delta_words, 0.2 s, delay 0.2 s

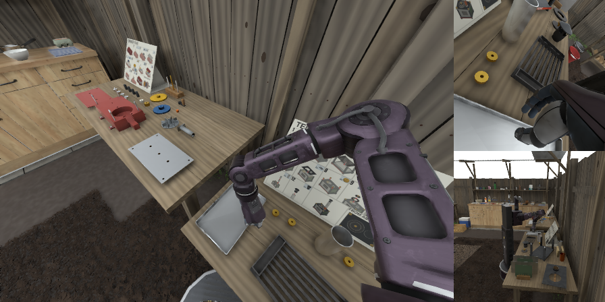R 81 512 202, -12 98 18, 54 22 -81, 22, tips 13 22 105, 20 56 105, 5 57 105, -8 34 55, -18 33 51. Base. Head 8 46. Camera 1309, 0 72 70, 100 0 0

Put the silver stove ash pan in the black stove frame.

R down 20 near 10 ccw 14 tipleft 1 open 1t500500500i500500500m500500500r500500500l500501500 B500500500
